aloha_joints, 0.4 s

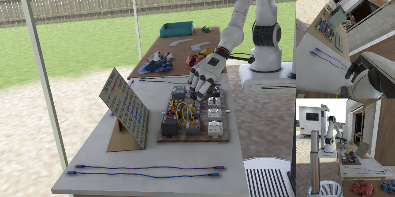R joints -61 7 131 73 -15 -80, 373 464 191, 36 -3 -93, 40 91 13, 11, tips 24 44 155, 25 90 157, 9 62 105, -14 57 94, -30 56 84. Torso joints 586. Base. Camera 318 1668 687, 21 -91 -36, -98 -18 -11
[-1.072, 0.123, 2.282, 1.270, -0.266, -1.405, 0.08, 0.024, 0.044, 0.155, 0.025, 0.090, 0.157, 0.009, 0.062, 0.105, -0.014, 0.057, 0.094, -0.030, 0.056, 0.084, 0.586, 0.000, 0.000, 0.000]

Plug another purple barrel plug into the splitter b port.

[-1.001, 0.158, 2.202, 1.435, -0.046, -1.590, 0.08, 0.024, 0.043, 0.155, 0.025, 0.090, 0.157, 0.009, 0.062, 0.105, -0.014, 0.057, 0.094, -0.030, 0.056, 0.084, 0.586, 0.000, 0.000, 0.000]
